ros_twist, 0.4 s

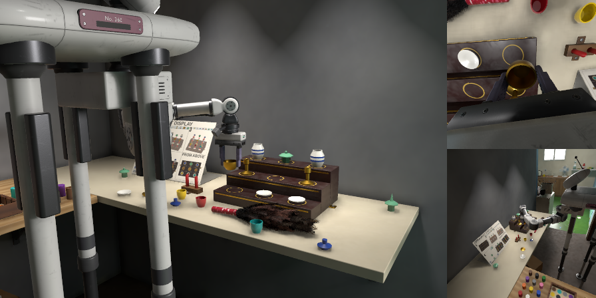R 694 55 148, 0 0 -100, -19 98 0, 55. Base. Camera -444 -776 485, 78 59 -20, 60 -80 -2

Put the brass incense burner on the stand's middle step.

twist: {linear: {x: 0.108, y: -0.206, z: 0.009}, angular: {x: 0.00, y: 0.00, z: -0.22}}
gripper: {position: 0.045}
cmd_vel: {linear: {x: 0.000, y: 0.000}, angular: {z: 0.000}}
